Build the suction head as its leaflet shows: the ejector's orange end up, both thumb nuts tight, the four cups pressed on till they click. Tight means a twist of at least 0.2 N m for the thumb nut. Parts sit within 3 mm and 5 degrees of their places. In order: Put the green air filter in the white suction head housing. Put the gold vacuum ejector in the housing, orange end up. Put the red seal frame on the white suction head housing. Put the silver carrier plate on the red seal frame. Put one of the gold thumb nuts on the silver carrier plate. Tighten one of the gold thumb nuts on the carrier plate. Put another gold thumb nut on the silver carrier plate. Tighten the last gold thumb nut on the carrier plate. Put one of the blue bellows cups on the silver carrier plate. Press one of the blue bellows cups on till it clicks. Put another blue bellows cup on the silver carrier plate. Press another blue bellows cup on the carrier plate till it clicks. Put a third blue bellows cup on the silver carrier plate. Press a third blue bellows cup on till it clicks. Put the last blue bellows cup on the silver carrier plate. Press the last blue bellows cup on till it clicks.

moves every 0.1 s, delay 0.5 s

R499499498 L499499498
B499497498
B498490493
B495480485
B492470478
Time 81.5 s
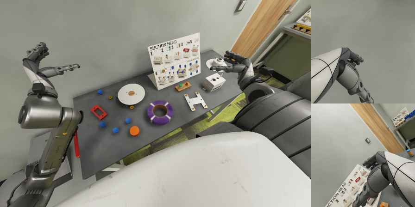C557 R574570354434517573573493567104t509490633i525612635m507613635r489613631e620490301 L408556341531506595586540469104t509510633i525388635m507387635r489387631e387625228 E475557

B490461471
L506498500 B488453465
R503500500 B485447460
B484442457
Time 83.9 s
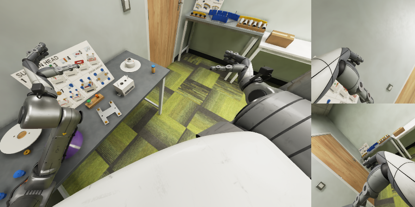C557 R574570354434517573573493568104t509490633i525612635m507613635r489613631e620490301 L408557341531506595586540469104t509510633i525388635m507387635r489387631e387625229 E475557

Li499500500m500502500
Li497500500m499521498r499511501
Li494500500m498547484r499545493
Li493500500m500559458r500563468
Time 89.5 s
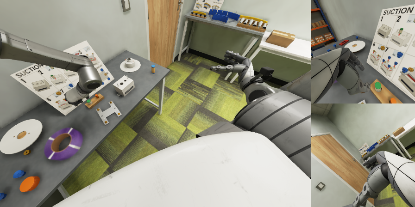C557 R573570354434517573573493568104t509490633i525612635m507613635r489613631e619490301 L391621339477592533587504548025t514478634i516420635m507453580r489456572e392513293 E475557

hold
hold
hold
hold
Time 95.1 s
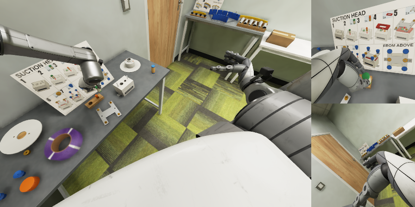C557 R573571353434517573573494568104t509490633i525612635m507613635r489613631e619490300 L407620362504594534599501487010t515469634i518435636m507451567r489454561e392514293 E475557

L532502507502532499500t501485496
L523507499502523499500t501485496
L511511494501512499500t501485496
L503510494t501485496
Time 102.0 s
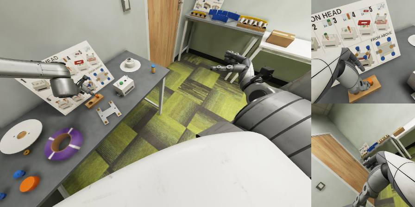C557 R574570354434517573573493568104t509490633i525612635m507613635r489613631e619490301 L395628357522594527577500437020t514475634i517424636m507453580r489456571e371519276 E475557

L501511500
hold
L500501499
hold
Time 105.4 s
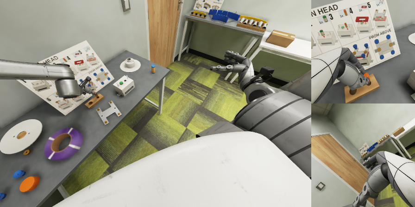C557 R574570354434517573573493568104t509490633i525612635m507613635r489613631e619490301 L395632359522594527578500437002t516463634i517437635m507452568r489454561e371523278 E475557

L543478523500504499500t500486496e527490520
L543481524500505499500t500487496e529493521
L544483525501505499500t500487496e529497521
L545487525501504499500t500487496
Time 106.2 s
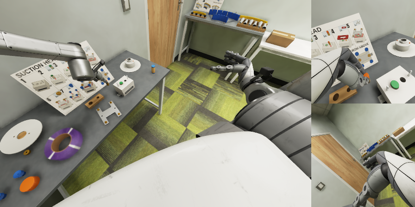C557 R574570354434517573574493567104t509490633i525612635m507613635r489613631e619490301 L420616372525594525572499430002t516463634i517437635m507451568r489454560e386513288 E475557

L504515502t500487495
L499509498t500487495
L499503498t500487495
L500500498501500500500t500487496
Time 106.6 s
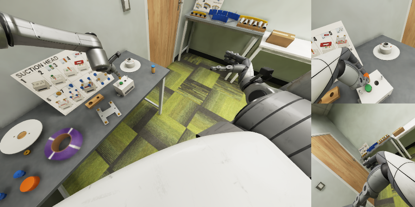C557 R573571353434517573574493567104t509490633i525612635m507613635r489613631e619490300 L440615383528593522567498426002t516463634i517437635m507451568r489454560e400518298 E475557

Lt500487496
Lt500487496
Lt500486496
Lt500486496
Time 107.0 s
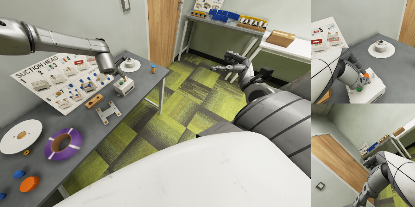C557 R573570353434517573573493568104t509490633i525612635m507613635r489613631e619490300 L443620385529593522566498425002t516463634i517437635m507451568r489454560e401521300 E475557

L498500498499500498500t500486496
L498501498499500497500t500487496
L498503499t500487496
L499504499t500487496
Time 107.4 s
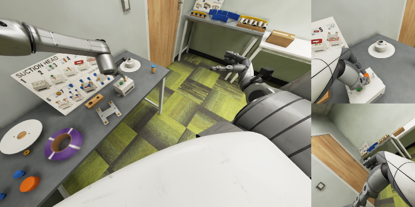C557 R573571353434517573573493568104t509490633i525612635m507613635r489613631e619490300 L443621385528593523566499425002t516463634i517437635m507451568r489454560e401521300 E475557

L499505498t500487496
L500505498t500487496
L500506498t500487496
L499505499t500492497
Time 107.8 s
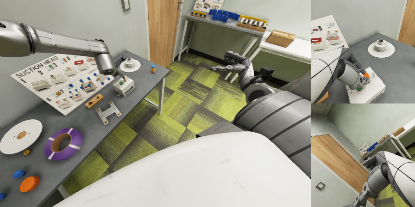C557 R573570353434517573573493568104t509490633i525612635m507613635r489613631e619490301 L442621385531593522566496425002t516463634i517437635m507451568r489454560e400523300 E475557

L499505498t500492497
L500504498t499503502i499495503m499502512r500503512
Lt499501502i499497503
Li500499502
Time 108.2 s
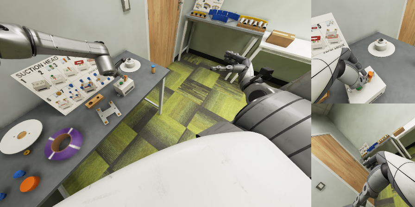C557 R573570353434517573573493568104t509490633i525612635m507613635r489613631e619490301 L442624385531593522566496425000t517457633i518445633m507451568r489454560e400524300 E475557

Lt500501501
L500492499499502502500t499506500i499494500
L500484499496505505500t499509500i499490500
L502480500492512511500t498511500i498487500
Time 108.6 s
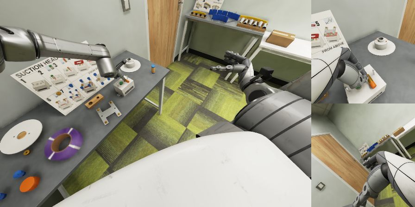C557 R573570353434517573573493568104t509490633i525612635m507613635r489613631e619490300 L442626385531593522566496425000t517457633i518444634m507452570r489455562e400526300 E475557

L504481500489520518500t498511500i499488500
L507484499487524523500i499491500
L510486498488525525500t499505500
L514490495491525526500
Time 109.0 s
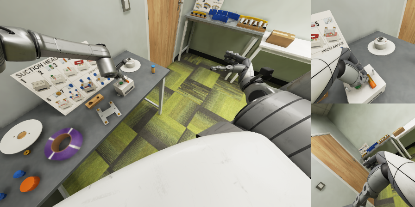C557 R573570353434517573573493568104t509490633i525612635m507613635r489613631e619490300 L442625385530593521565496424000t517459635i518441636m506453580r489457572e401525300 E475557

L516494493494525527500
L517498491496525529500
L517502490498525529500
L516506489501525529500e537499506
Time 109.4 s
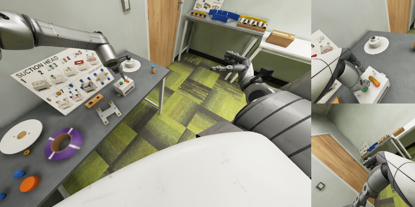C557 R573570353434517573574493567104t509490633i525612635m507613635r489613631e619490301 L443618385509600502544498410016t515472635i516427636m506453580r489457572e406519302 E475557

L515509488504525528500e527508506
L513510489507525527500e519514506
L512512489509525527500e520517506
L510513491511523524500e526517506
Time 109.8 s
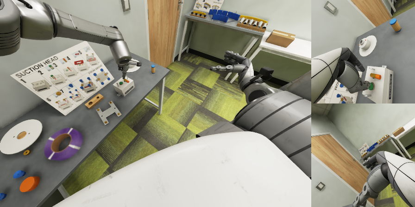C557 R573570353434517573574493567104t509490633i525612635m507613635r489613631e619490300 L448615382467594496509499400019t514474635i516425636m506453580r489457572e421514305 E475557

L506514493511520520500e527516505
L502512496508515514500
L497511499505509509500
L495508500503504504500
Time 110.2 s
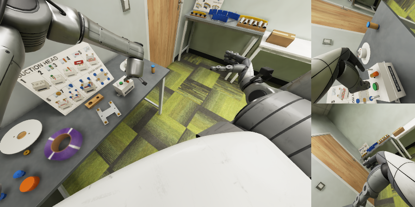C557 R573570353434517573573493568104t509490633i525612635m507613635r489613631e619490300 L454618379431569523467499406019t514474635i516425636m507453580r489457572e435517308 E475557

L496503500
L498500499
hold
hold
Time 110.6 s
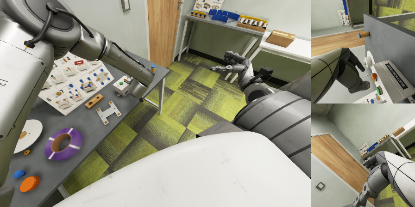C557 R573571353434517573573493568104t509490633i525612635m507613635r489613631e619491301 L455623378426545550443500418019t514474635i516425636m507453580r489457572e443523309 E475557

hold
L495505502500501500500
L490511504500502500500e486514502
L490512504500502500500e481517502
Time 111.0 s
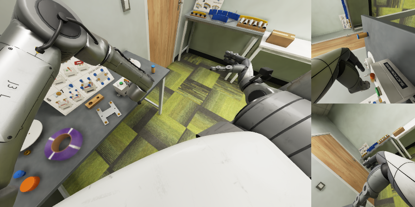C557 R573571353434517573573493568104t509490633i525612635m507613635r489613631e619490300 L455625379426542553442500419019t514474635i516425636m507453580r489457572e443524310 E475557

L492509503501502500500e486516502
L496505501e492510501
L498501500e496504500
Le501501500
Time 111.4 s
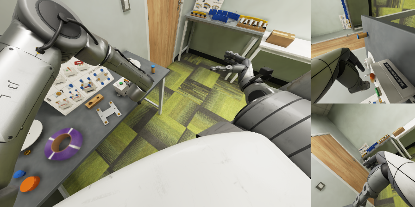C557 R573571353434517573573493568104t509490633i525612635m507613635r489613631e619490301 L453626380427542553441500419019t514474635i516425636m507453580r489457572e440527310 E475557

hold
hold
hold
hold
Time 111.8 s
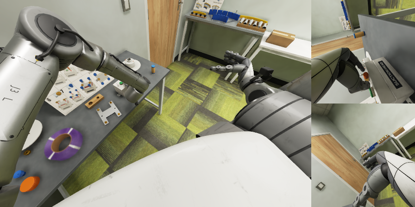C557 R573570353434517573573493568104t509490633i525612635m507613635r489613631e619490300 L451630381428542555439500420019t514474635i516425636m507453580r489457572e437531310 E475557

L500500498t501495500i500503500
L500501498t501492500i500506500
Li500506500
Lt501494500i500506500
Lt501495500i501506500
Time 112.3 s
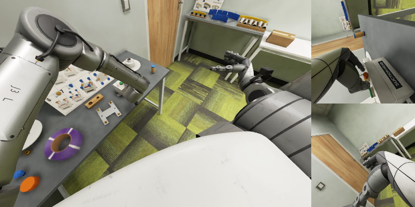C557 R573570353434517573573493568104t509490633i525612635m507613635r489613631e619490301 L451630382428542555439500421019t514474635i516425636m506453580r489457572e437530310 E475557

Lt501495500i501506500
Lt501495500i501507500
Lt500498499i500503499
Lt501492497i501509497m500500499r500500498
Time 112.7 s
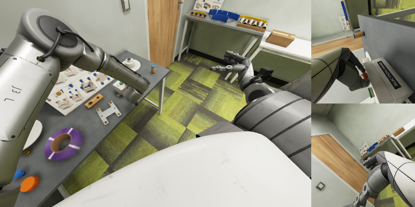C557 R573570353434517573573493568104t509490633i525612635m507613635r489613631e619490301 L451630381428542555439500420009t516467635i516430636m507453580r489457572e437531310 E475557

Lt501485495i502514495m500500496r500500497
Lt502481494i503517494r500500497
L499498499t502482494r500500497
L500495499t502482494i503518493m500500497r500500497
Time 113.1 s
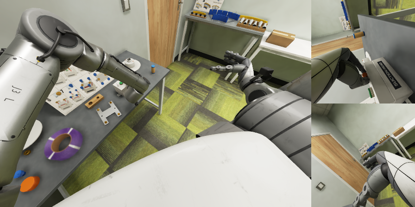C557 R573570353434517573573493568104t509490633i525612635m507613635r489613631e619490301 L451630381428542555439500420003t516464635i517435637m506453580r489457572e437531310 E475557

L500488499498498498500t501483494m500500497r500500497
L499482500496494495500t502483494m500500497r500500497
L498481501492486487500t502483494m500500497r500499497
L498483503489480479500t502483494m500500497r500499497
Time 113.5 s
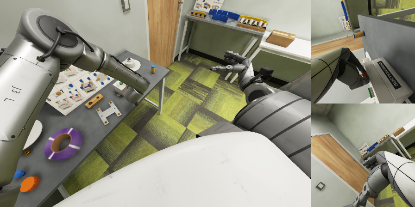C557 R573570353434517573573493568104t509490633i525612635m507613635r489613631e619490301 L451630381428542555439500420001t516462634i518436636m507453576r489457568e437531310 E475557

L497484504488476474500t502483494m500500497r500499497
L495485505489475472500t502483494m500500497
L493486505492475471500t502483494m500499497r500499498
L491487504495475471500t502483494
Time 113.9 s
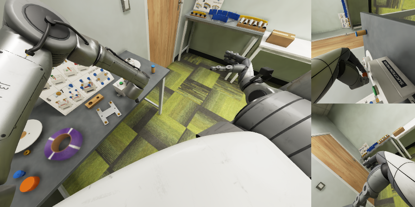C557 R573570353434517573573493568104t509490633i525612635m507613635r489613631e619490300 L451626381427548548445500417001t516462634i518436636m507453573r489456565e436526310 E475557

L489489503498475470500t502483494m500499499r500498499
L488490503501475470500t502483494
L486492503503475471500t502483494
L486495503506475471500
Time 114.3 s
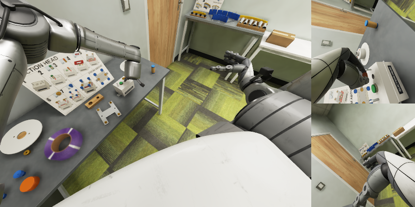C557 R573570353434517573573493568104t509490633i525612635m507613635r489613631e619490300 L450620382444582510482500402002t516462634i518436636m507453569r489455561e422522307 E475557

L486499502509475472500
L487503500511476474500
L491506498512479477500
L495507497511482481500
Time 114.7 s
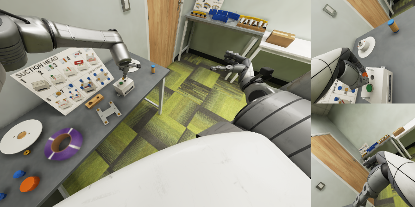C557 R573570353434517573573493568104t509490633i525612635m507613635r489613631e619490300 L447617384484599496519499402002t516462634i518436636m507452568r489453560e407526303 E475557

L497507497509486487500
L498507498506491492500
L500505498503496496500
L500502498
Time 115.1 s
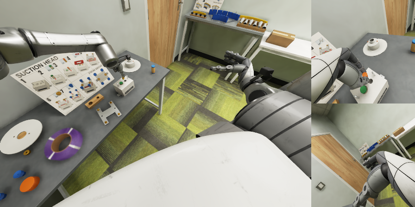C557 R573570353434517573573493568104t509490633i525612635m507613635r489613631e619490300 L444618386522597512552499415002t516462634i518436636m507452568r489453560e394531298 E475557

hold
hold
hold
L499500499498500499500
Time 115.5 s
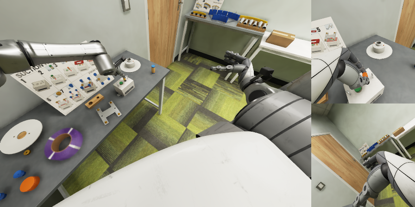C557 R574570353434517573573493568104t509490633i525612635m507613635r489613631e619490301 L443621386533591525564498423002t516462634i518436636m507452568r489453560e390535296 E475557

L499502499497500498500
L499502499497500498500
hold
L500500499499500499500
L500500499499500499500
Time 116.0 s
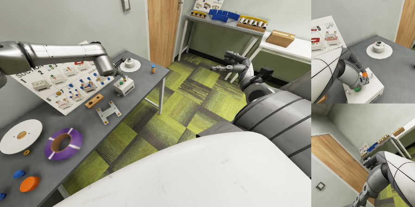C557 R573570353434517573573493568104t509490633i525612635m507613635r489613631e619490301 L443621386533591525564498423002t516462634i518436636m507452568r489453560e390535296 E475557

hold
hold
L499499498
hold
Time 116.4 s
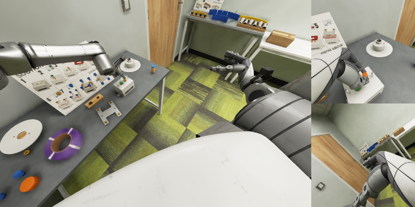C557 R573570353434517573573493568104t509490633i525612635m507613635r489613631e619490300 L443622386534591521564494423002t516462634i518436636m507452568r489453560e390536296 E475557

hold
L500499498
L500500497501500501500
L500502498
L500503498
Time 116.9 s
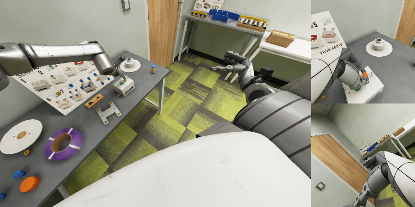C557 R573570353434517573573493568104t509490633i525612635m507613635r489613631e619490300 L443622386535591520564493423002t516462634i518436636m507452568r489453560e390536296 E475557

L499504498
L499506498
L500499499
hold
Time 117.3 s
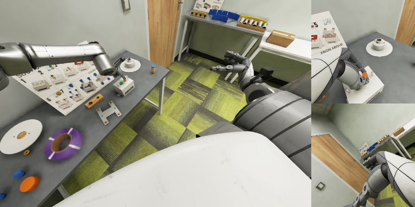C557 R573570353434517573573493568104t509490633i525612635m507613635r489613631e619490300 L443623385534592521564494423002t516462634i518436636m507452568r489453560e390536296 E475557

L500499499
hold
hold
hold
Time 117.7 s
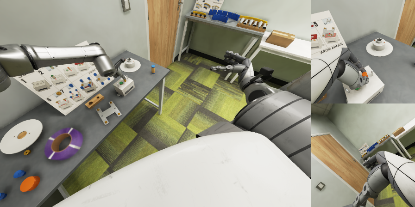C557 R573570354434517573573493568104t509490633i525612635m507613635r489613631e619490301 L443624386534591521564494423002t517462634i518436636m507452568r489453560e390537297 E475557

hold
hold
L499499499
L499501499
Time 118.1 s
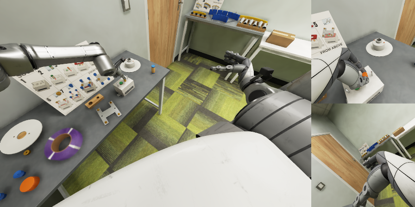C557 R573570353434517573573493568104t509490633i525612635m507613635r489613631e619490301 L443623385534592521564494423002t517462634i518436636m507452568r489453560e390537297 E475557

L499503499
L500505499
L500507499
L500499499
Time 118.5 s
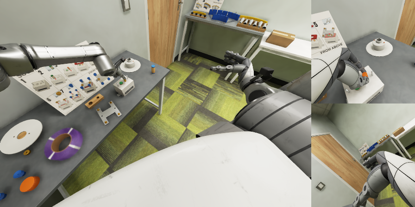C557 R573570353434517573573493568104t509490633i525612635m507613635r489613631e619490301 L443623385534592521564494423002t517462634i518436636m507452568r489453560e390537296 E475557

hold
hold
hold
hold
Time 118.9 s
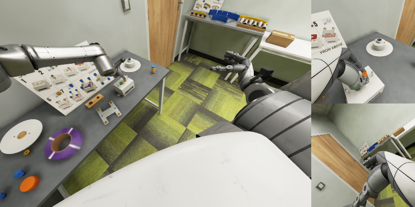C557 R573570354434517573573493568104t509490633i525612635m507613635r489613631e619490301 L443624386534591521564494423002t517461634i518436636m507452568r489453560e390538297 E475557

Lt505484495
L500498498t505484495
L500497498t505484495
Lt505484495
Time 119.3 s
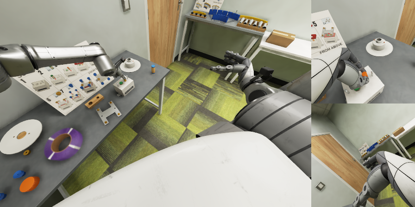C557 R573571353434517573573493568104t509490633i525612635m507613635r489613631e619490300 L443624386534592521564494423001t517461634i518436636m507452568r489453560e390537296 E475557

L500497498501500502500t505485495
L500498498502500504500t504485495
L501498498503500505500t504485495
L501499497503499505500t504485495
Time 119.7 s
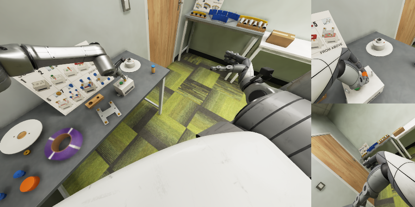C557 R573570353434517573573493568104t509490633i525612635m507613635r489613631e619490300 L443623386534592521564494423000t517461634i518437635m507452568r489453560e390537297 E475557

L501499498502499503500t504485495
L500499498501500501500t504485495
Lt504486495i501515494
Lt504486495
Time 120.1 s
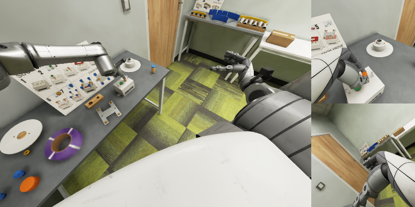C557 R573570353434517573573493568104t509490633i525612635m507613635r489613631e619490301 L443623386530592523564499423000t517460634i518438635m507452568r489453560e392536297 E475557

L500499499t504486495
Lt504486495
Lt504486495
L500499498501500502500t504485495
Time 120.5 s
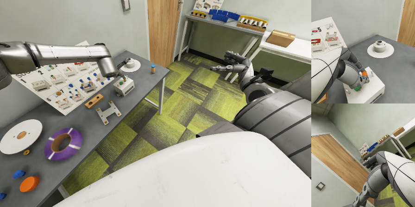C557 R573570353434517573573493568104t509490633i525612635m507613635r489613631e619490300 L443623385527593525564502423000t517459634i518438635m507452568r489453560e392535298 E475557

L501499498501500503500t505485495
L501500499501500505500t505484494
L501500499501500505500t505484494
Lt505484494
